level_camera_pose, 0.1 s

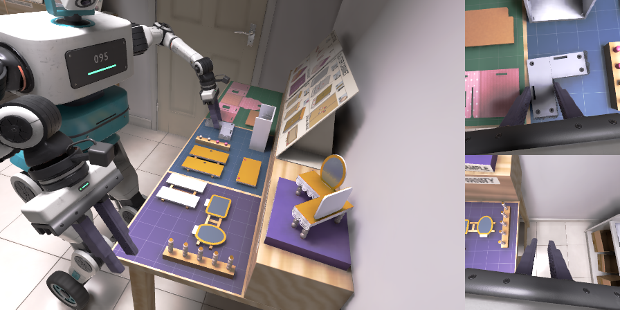R -123 443 272, 44 88 -15, -37 2 -93, 26. L 28 622 1091, 34 94 -5, -15 0 -99, 53. Base. Camera 1441, 9 59 80, 99 -15 0
R469611318544588485463502407026 L507656523534594495485500401053 B500500500

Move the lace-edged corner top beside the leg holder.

L508648520534594494484500401043
